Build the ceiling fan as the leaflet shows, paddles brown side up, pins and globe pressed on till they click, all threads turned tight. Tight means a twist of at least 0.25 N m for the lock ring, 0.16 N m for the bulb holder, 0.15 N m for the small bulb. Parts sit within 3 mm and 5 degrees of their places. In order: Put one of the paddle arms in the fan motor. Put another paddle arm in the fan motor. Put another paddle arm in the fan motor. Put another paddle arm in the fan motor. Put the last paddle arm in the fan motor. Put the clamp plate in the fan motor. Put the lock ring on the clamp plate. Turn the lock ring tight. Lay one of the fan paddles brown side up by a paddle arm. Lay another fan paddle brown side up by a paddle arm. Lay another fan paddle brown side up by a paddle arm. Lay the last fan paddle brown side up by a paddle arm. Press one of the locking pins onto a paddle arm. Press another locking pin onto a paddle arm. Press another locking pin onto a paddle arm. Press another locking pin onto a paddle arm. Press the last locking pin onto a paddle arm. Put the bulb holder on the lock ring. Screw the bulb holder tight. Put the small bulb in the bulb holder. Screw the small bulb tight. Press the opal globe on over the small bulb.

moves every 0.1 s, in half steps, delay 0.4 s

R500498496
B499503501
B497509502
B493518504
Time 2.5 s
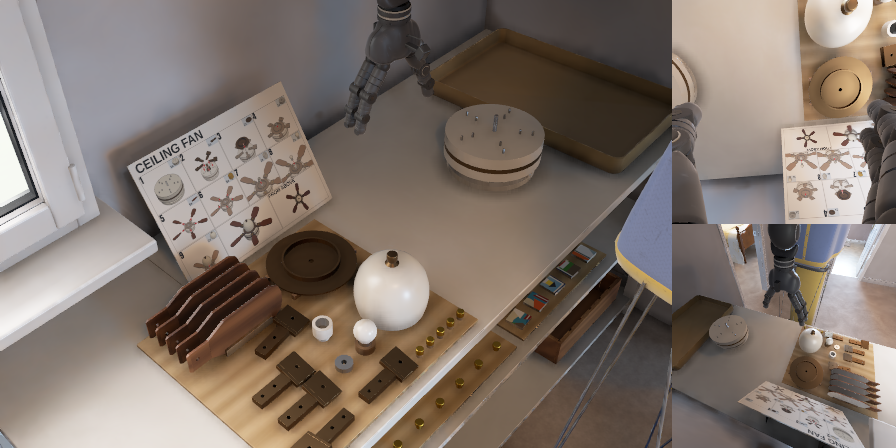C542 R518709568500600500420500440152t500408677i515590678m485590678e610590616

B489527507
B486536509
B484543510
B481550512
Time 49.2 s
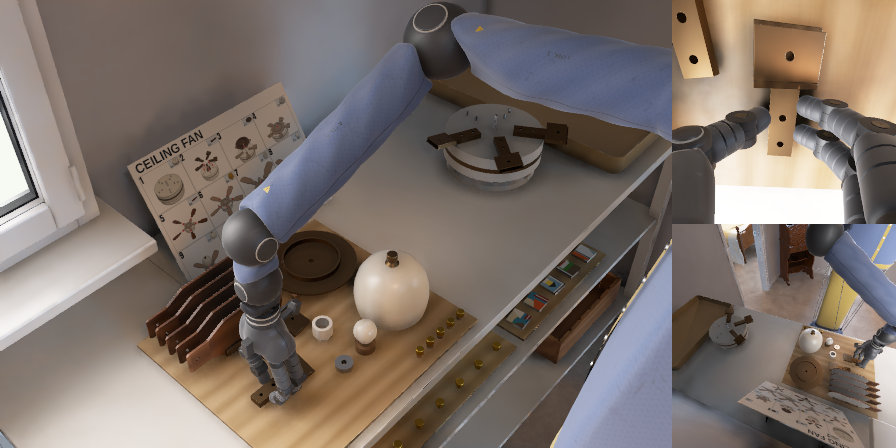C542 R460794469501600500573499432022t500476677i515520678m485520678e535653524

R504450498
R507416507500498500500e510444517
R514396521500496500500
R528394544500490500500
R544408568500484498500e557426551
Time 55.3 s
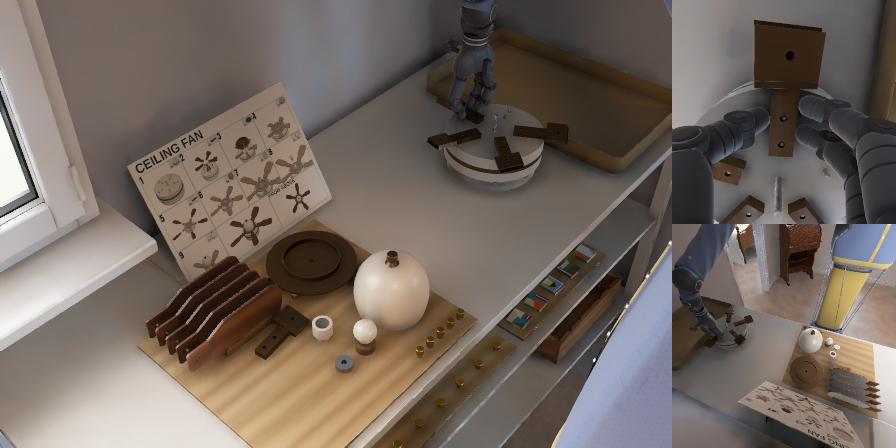C542 R571771657500600503576498566026t500475676i515523678m485523678e628637570

R502476496
R499450494502502500500t500495500i500505500m500506500
R490420483502508500500t500488500i500514500m500514501
R479406464500518500500t500481500i500521500m500522501e506452497
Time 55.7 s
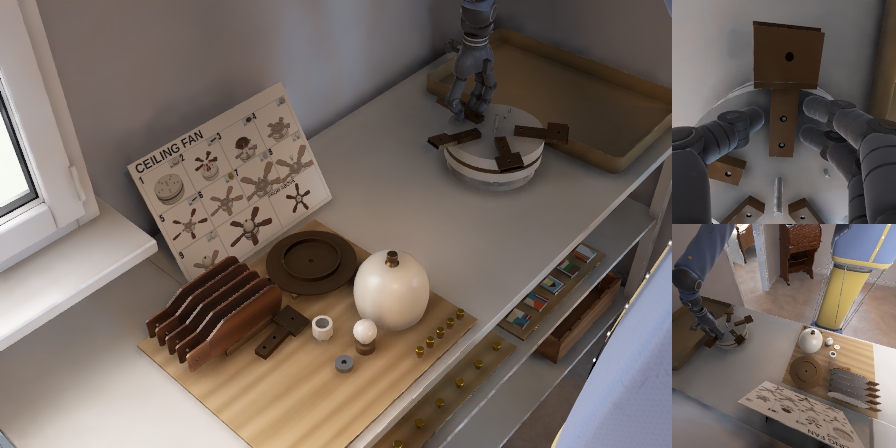C542 R571771657500600503576498566036t500469676i515528678m485527678e628637570

R454428432498534500500t500476500i500526500m500526500
R435464405498548500500t500474499i500527499m500527499
R426492394498554500500t500473499i500528499m500528499
R424504392498556500500t500479500i500524500m500524500
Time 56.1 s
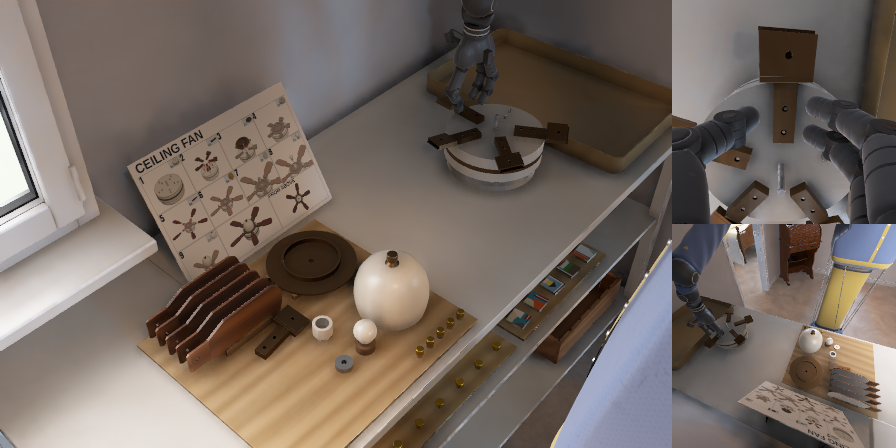C542 R570762656500600504577498563047t500463677i515532678m485532678e633631570

R424508392496558500500t500485500i500515500
R424508390496558500500t500493500e468518501
R424506390498556500500
R424504390498556500500t500501500
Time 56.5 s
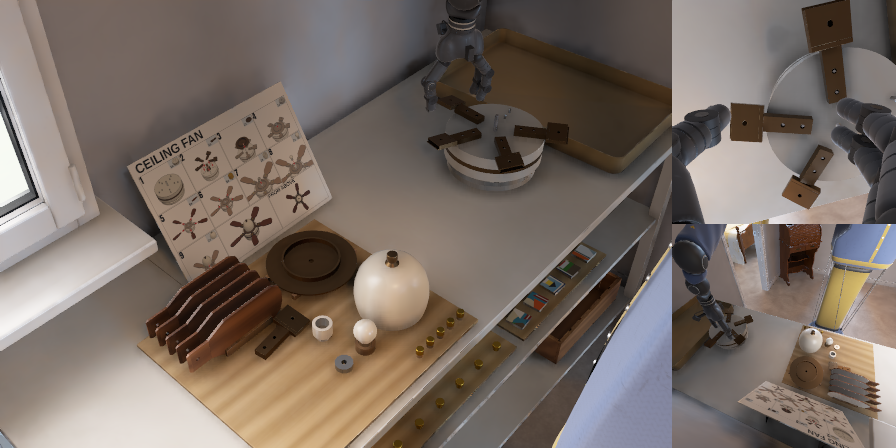C542 R557752638500600504594498535109t500432677i515564678m485564678e637625570

R426506392498556502500t500501500
R424506390498556502500
R426506392498556500500e446522497
R426506392498556500500e441514495
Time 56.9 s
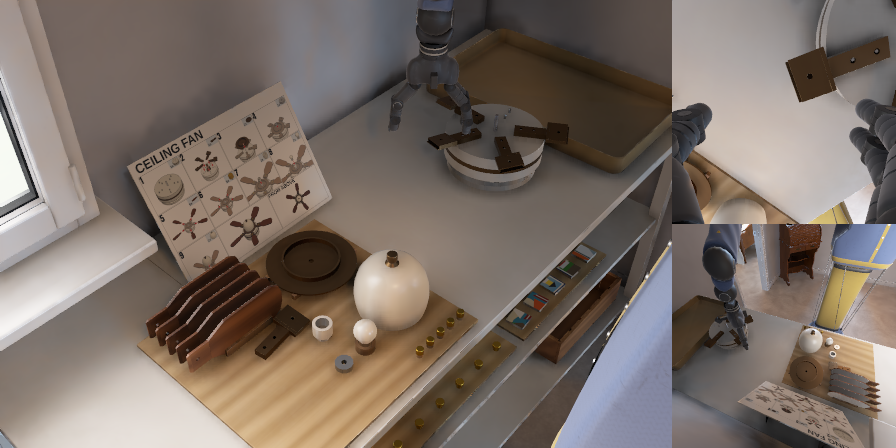C542 R541754615501600503600499492139t500418677i515579679m485580679e632628570

R424506392498558502500e431498490
R426506392498558502500e429502488
R424502392500556500500
R426506390498556500500e424512485
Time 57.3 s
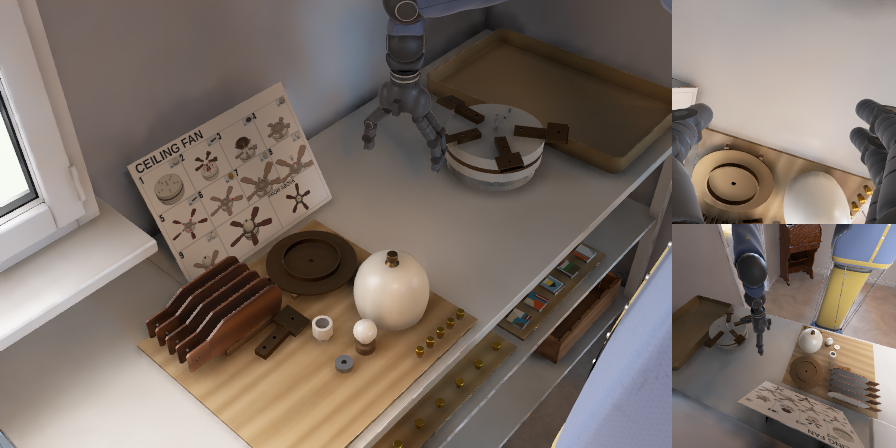C542 R524756591501600502587499451138t500419677i515579678m485580679e623633570

R428510392498556502500e420504477
R426502394500558502500e424512479
R426502394500556500500e420528475
R424504392498556502500
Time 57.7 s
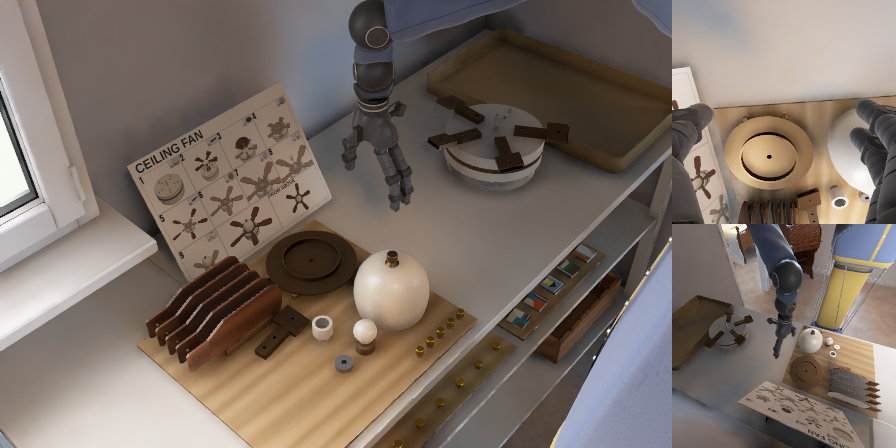C542 R510758571501600501563500422138t500419677i515579678m485580679e608633567

R428512390498556500500
R426504394500556500500e404496458
R424506392500556502500
R424508394500556502500
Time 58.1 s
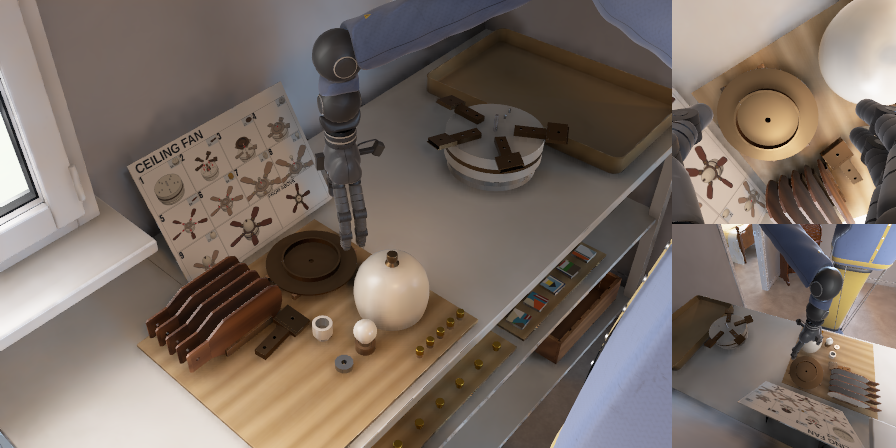C542 R491759545500600501519501402138t500419677i515579678m485580679e590635562

R437530403500552500500e411516448
R443546417500544500500e421520447
R459566441500530502500e446550461
R477580464500518502500e465564471
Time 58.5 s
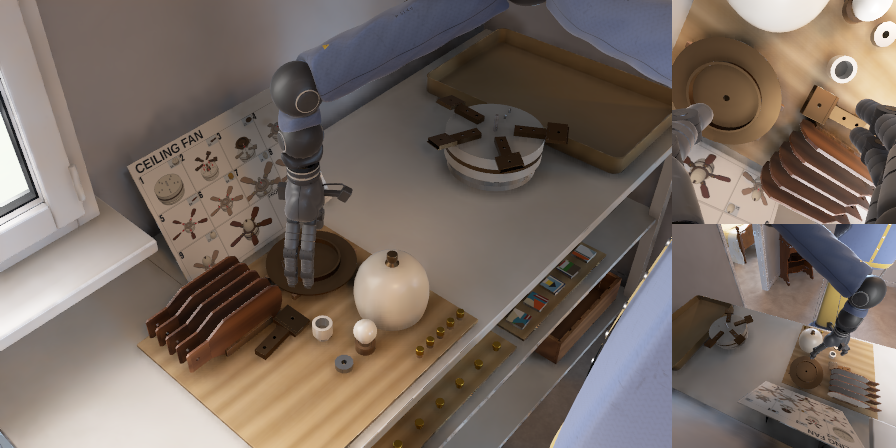C542 R474762521500600500476500403138t500419677i515579678m485580679e570638553

R493566485500508502500
R499546494
R502522498
hold
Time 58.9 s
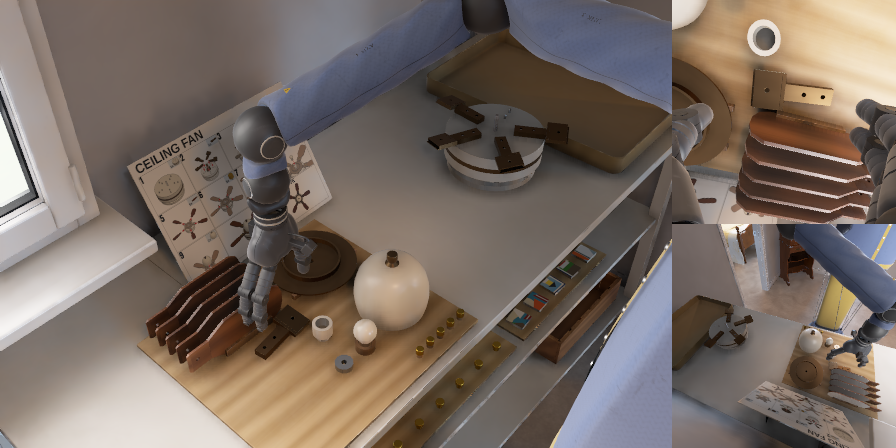C542 R462772503500600500446501416138t500419677i515579678m485580679e554645542

R500496498
hold
hold
hold
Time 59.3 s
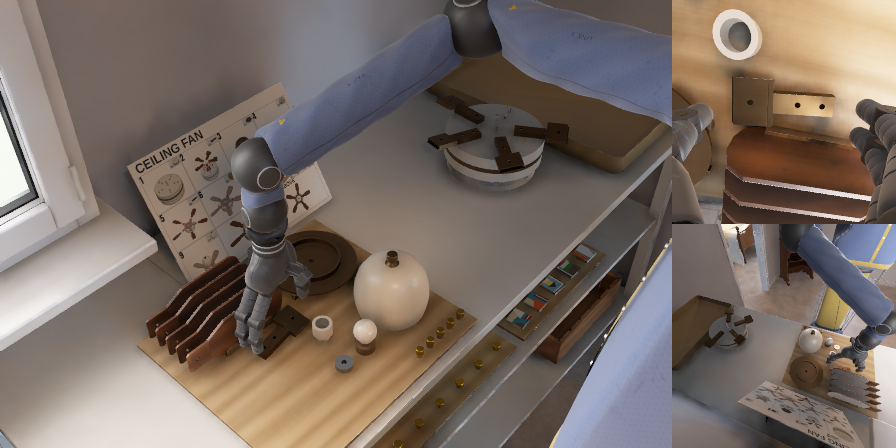C542 R461784502500600500443500418138t500419677i515579678m485580679e551653540

hold
R502498498
hold
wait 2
R502512498
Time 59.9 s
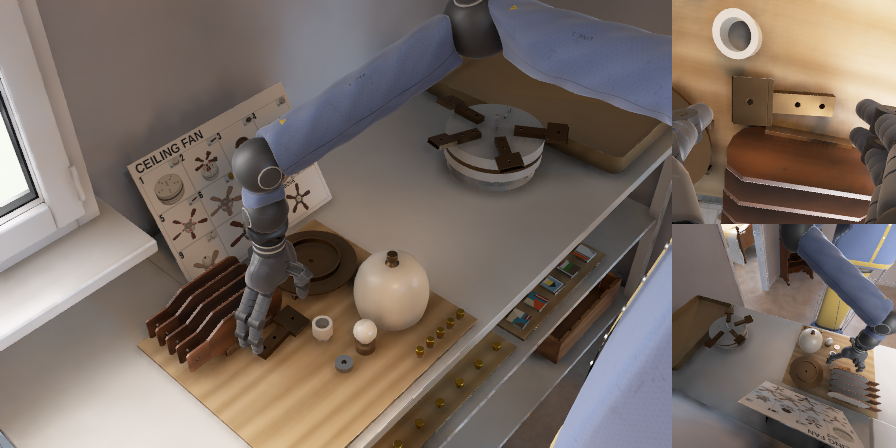C542 R461784502500600500443500418138t500419677i515579678m485580679e552653540

R502528498500502500500
R502538498
R502536498
R500526498
R500518496
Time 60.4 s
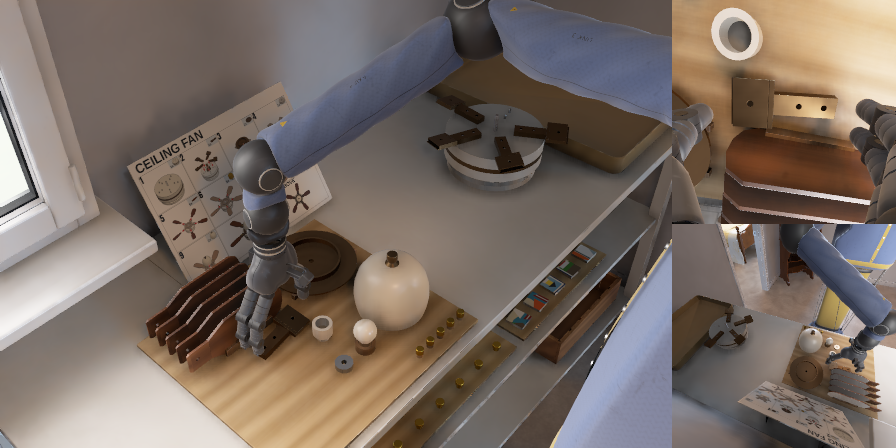C542 R461786502500600500443500418138t500419677i515579678m485580679e552654540

R502508496
R502500498
hold
Rt500504500i500497500m500497500
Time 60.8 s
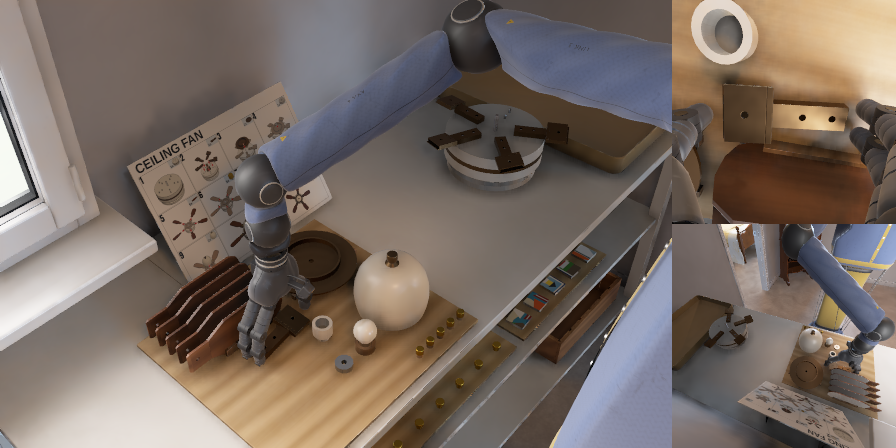C542 R461793502500600500442500419138t500419677i515579678m485580679e551659539

Rt500512500i500489500m500489500
hold
Rt500507500i500496500m500495500
Rt500497500i500501500m500502500
Rt500501502i500498501m500500501
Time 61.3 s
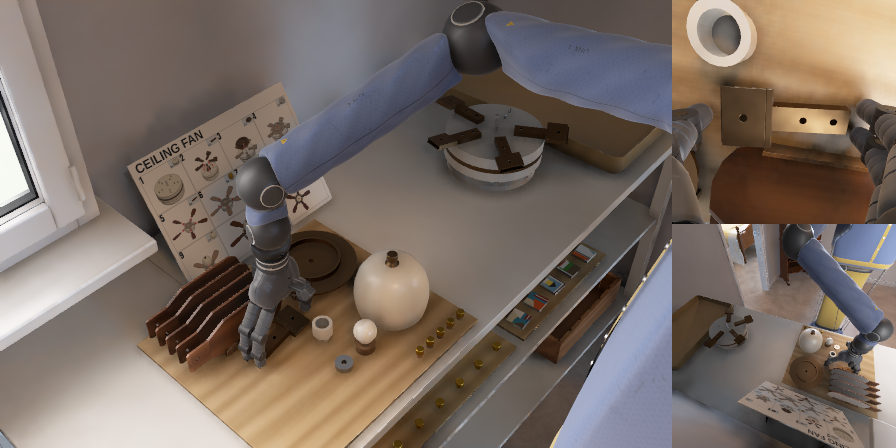C542 R461794502500600500442500419136t500420677i515578678m485579679e551660539

Rt500504502i500495501m500496501
hold
Rt500508500i500492500m500493500
hold
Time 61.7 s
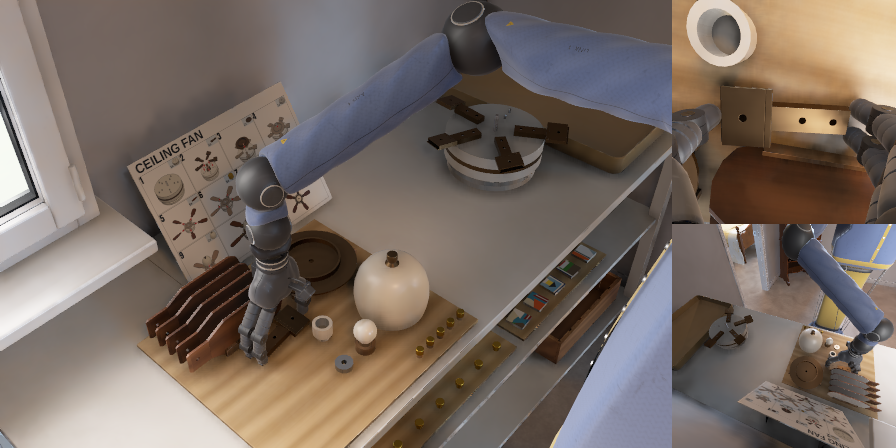C542 R461794502500600500442500419124t500426677i515573678m485573678e551660539

Rt500508500i500492501
R500496498t500509501i500492501m500493501
R500478498i500492501
R502456500i500491501m500492501e501470506
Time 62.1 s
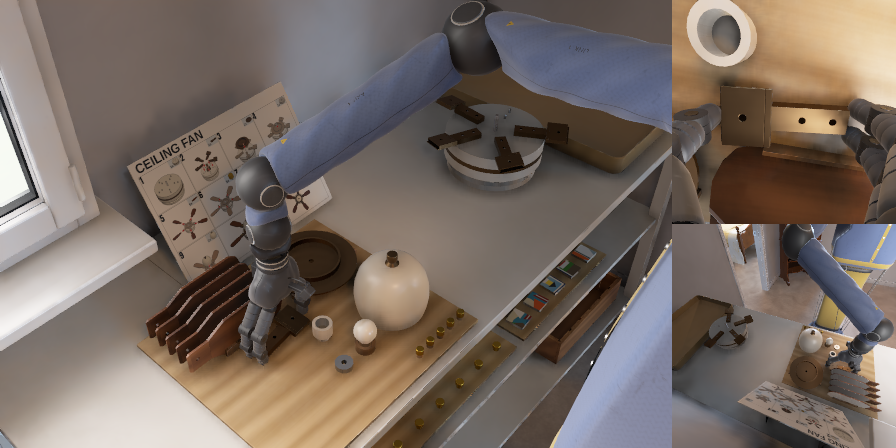C542 R461794502500600500442500419120t500428678i515571678m485571679e551660539

R511426509
R524406524
R547416550t500510500m500494500
R565438575500498498500e571456550
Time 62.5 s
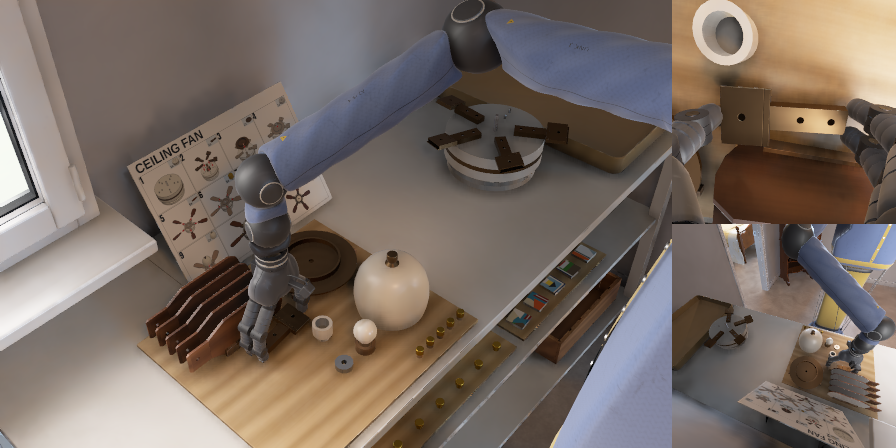C542 R461792502500600500442500419118t500429677i515569678m485570679e551659539

R578460590e579464551
R580474591
R580480591
R580482591e588484542
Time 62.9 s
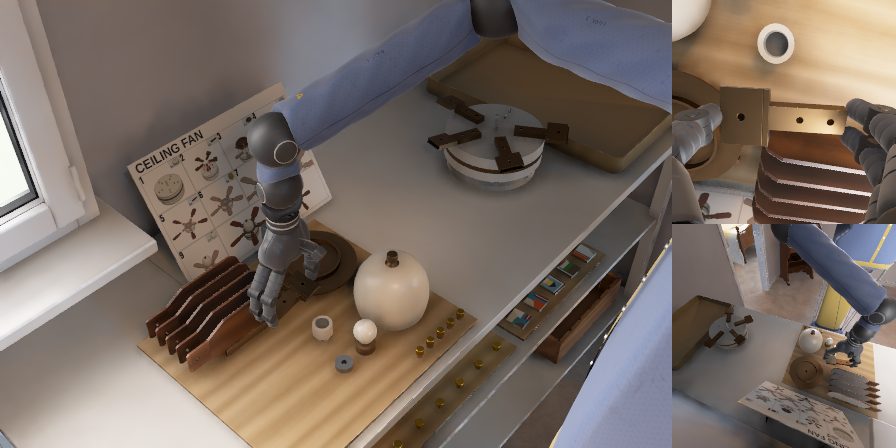C542 R469774510499600501442500418117t500429677i515569678m485569678e559647546

R582480591e590480536
R582478591502498500500e591482534
R580480591e589482526
R580484591
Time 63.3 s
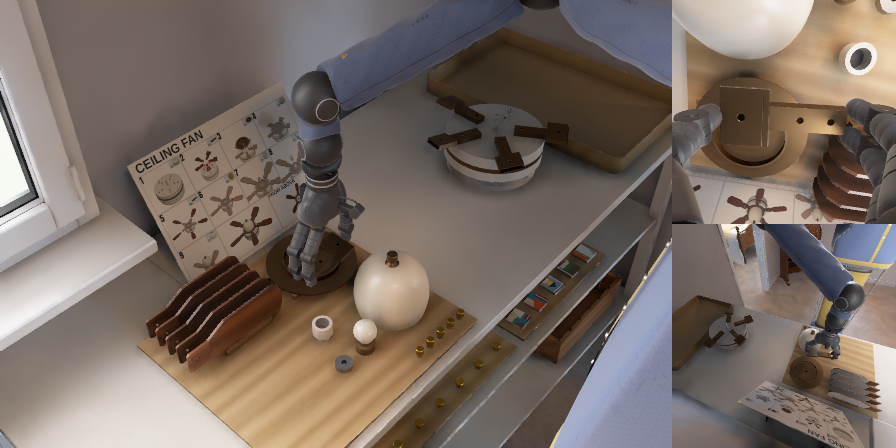C542 R486769531500600500443500418117t500429677i515569678m485569678e579641558

R582480593
R580476593e582486515
R582482591e575484511
R580478591502498498500
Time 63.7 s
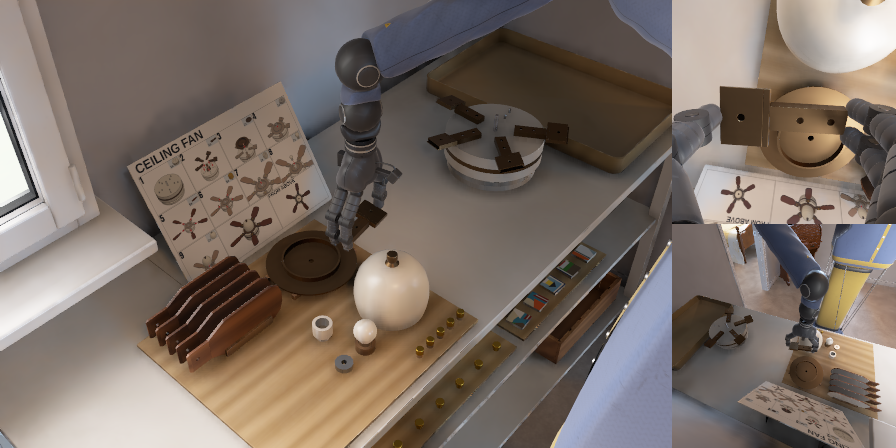C542 R504766552499600501444500417117t500429677i515569678m485569678e600636565

R580480591
R582484591
R580478593e566494502
R580478591e556488499
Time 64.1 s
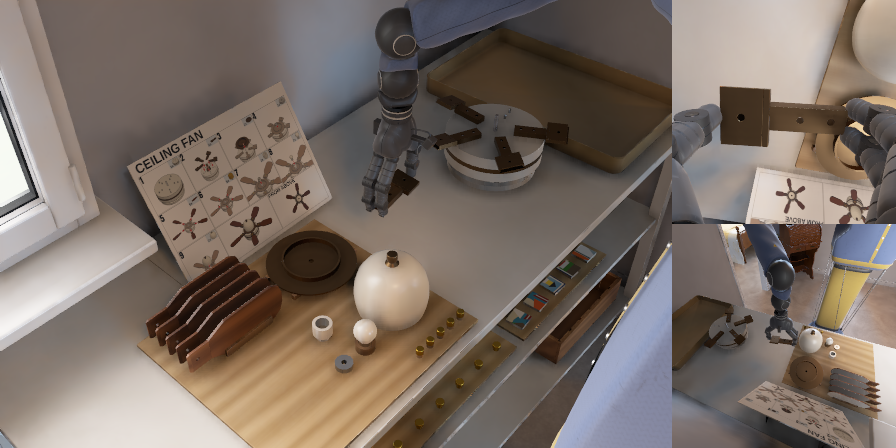C542 R522761573499600501444500417117t500429677i515569678m485569678e620633569

R580478589e550488498
R582478591502498500500
R582478593
R582480591
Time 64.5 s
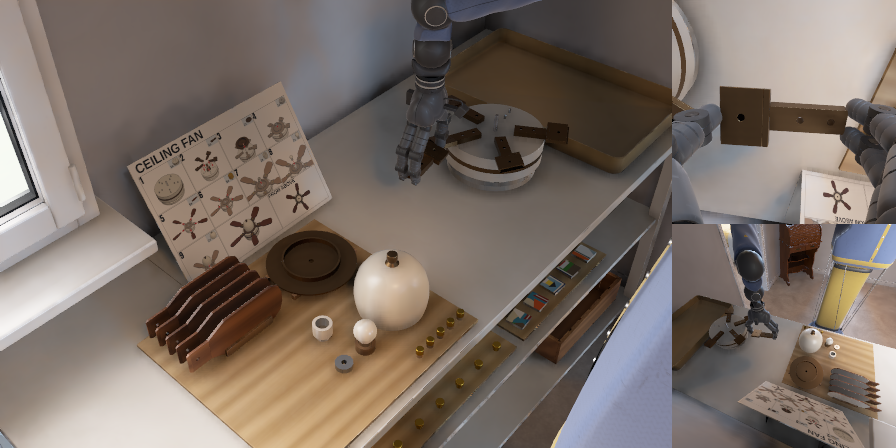C542 R538759592500600501445501417117t500429677i515569678m485569678e636630570

R580480591e524496498
R580478591e516496499
R578478590e508498499
R582480589504498498500
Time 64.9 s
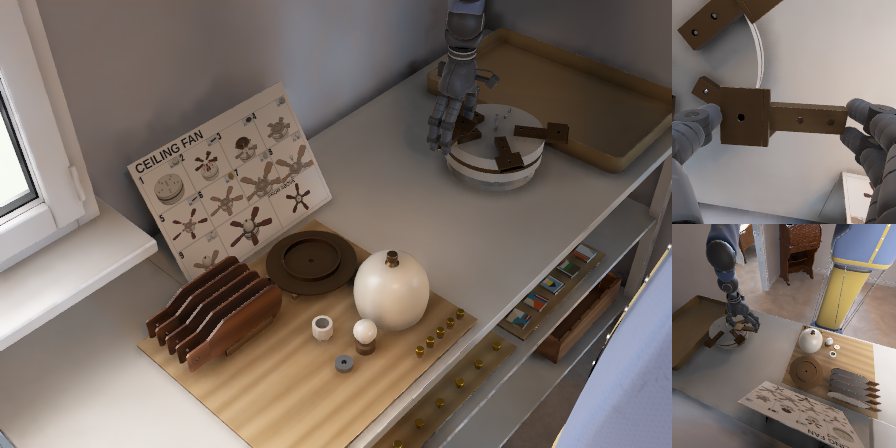C542 R559755615500600501445500416117t500429677i515569678m485569678e649628570

R582480593
R580484591
R576502584
R567524574e461526507
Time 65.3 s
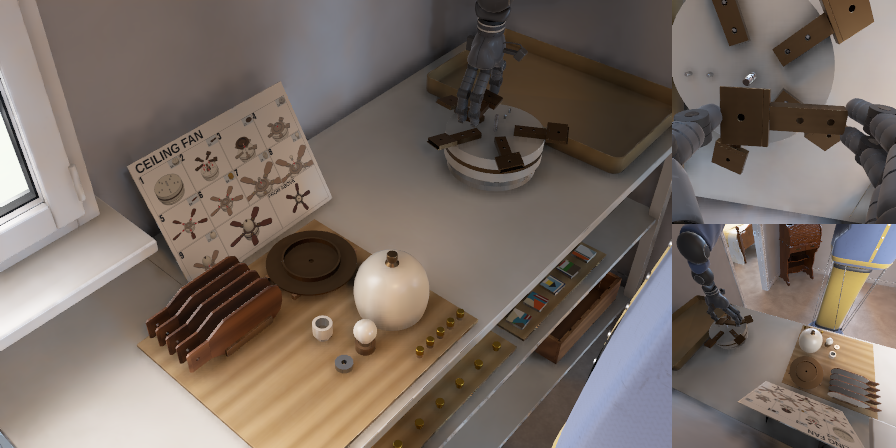C542 R576751636500600501446500416117t500429677i515569678m485569678e655627569

R545552552
R525570528
R511566509
R502542500e480552502
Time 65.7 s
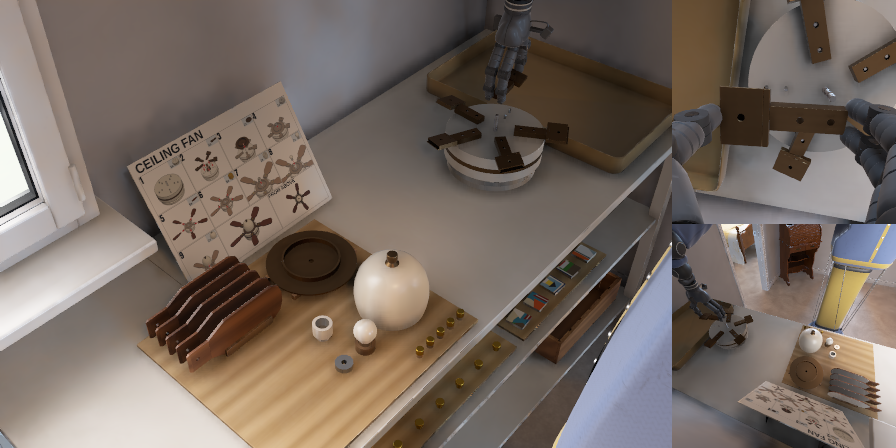C542 R592750654500600501446501416117t500429677i515569678m485569678e655629569

R499518494
R501504494
hold
hold
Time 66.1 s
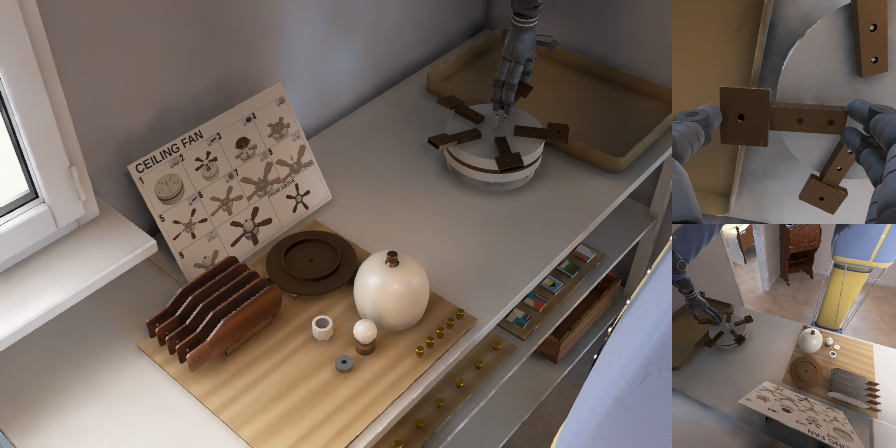C542 R599764663501600501446501416117t500429677i515569678m485569678e649636570

hold
hold
R499494494
Ri500493500
